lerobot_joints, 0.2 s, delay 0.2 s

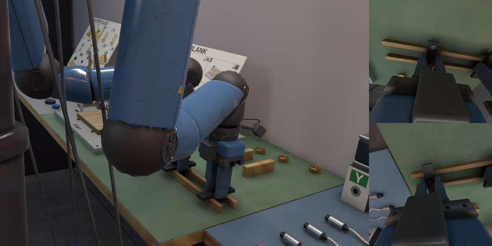R joints -5 -21 120 0 -99 -151, 305 -198 32, 0 0 -100, 41 91 0, 24. L joints -44 7 93 0 -99 19, 368 -60 32, 0 0 -100, -41 -91 0, 24. Torso joints 782. Base. Camera -399 -515 429, 82 48 -31, 53 -85 8
{"right_j1.pos": -4.5, "right_j2.pos": -20.8, "right_j3.pos": 119.5, "right_j4.pos": 0.1, "right_j5.pos": -98.6, "right_j6.pos": -151.3, "right_grip.pos": 25, "left_j1.pos": -43.7, "left_j2.pos": 6.6, "left_j3.pos": 92.9, "left_j4.pos": 0.1, "left_j5.pos": -99.3, "left_j6.pos": 19.4, "left_grip.pos": 25, "t1.pos": 781.6, "forward.pos": 0.0, "left.pos": 0.0, "turn_left.pos": 0.0}

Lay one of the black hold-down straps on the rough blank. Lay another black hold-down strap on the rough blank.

{"right_j1.pos": -4.5, "right_j2.pos": -20.8, "right_j3.pos": 119.6, "right_j4.pos": 0.1, "right_j5.pos": -98.7, "right_j6.pos": -151.3, "right_grip.pos": 0, "left_j1.pos": -43.7, "left_j2.pos": 6.7, "left_j3.pos": 94.2, "left_j4.pos": 0.1, "left_j5.pos": -100.6, "left_j6.pos": 19.6, "left_grip.pos": 0, "t1.pos": 781.7, "forward.pos": 0.1, "left.pos": 0.0, "turn_left.pos": 0.0}
